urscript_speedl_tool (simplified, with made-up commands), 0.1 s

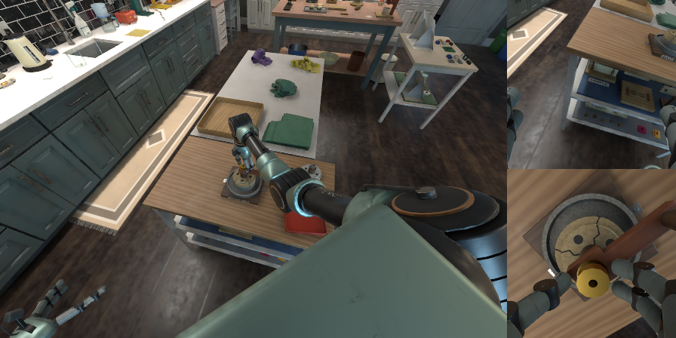R -46 681 548, 0 100 0, 64 0 -77, 37, tips 0 -28 145, 12 27 146, -12 27 147. L -506 662 69, 17 50 85, 98 -18 -9, 126, tips 0 75 145, 12 -74 147, -12 -74 147. Base. Head -30 52. Camera 841, 0 79 61, 100 0 0

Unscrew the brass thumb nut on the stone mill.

right: speedl(in_tool([0.000, 0.000, 0.000, 0.00, 0.00, 0.00]), a=5)
right: rq_move(179)
right: set_thumb([0.000, 0.000, 0.000])
right: set_index([0.000, 0.000, 0.000])
right: set_middle([0.000, 0.000, 0.000])
left: speedl(in_tool([0.000, 0.000, 0.000, 0.00, 0.00, 0.00]), a=5)
left: rq_move(0)
left: set_thumb([0.000, 0.000, 0.000])
left: set_index([0.000, 0.000, 0.000])
left: set_middle([0.000, 0.000, 0.000])
set_base([0.000, 0.000, 0.00])
set_head([0.00, 0.00])
